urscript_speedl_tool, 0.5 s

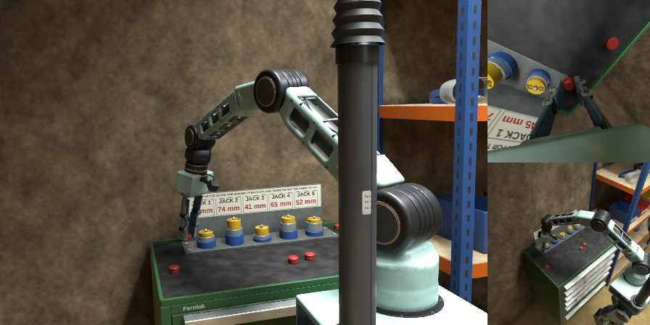R -173 366 1275, -18 98 10, -52 -1 -85, 27. Base. Camera 440, 0 13 99, 100 3 0

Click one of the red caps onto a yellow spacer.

speedl(in_tool([0.005, -0.113, -0.062, 0.14, 0.00, 0.65]), a=5)
rq_move(226)
set_base([0.000, 0.000, 0.000])
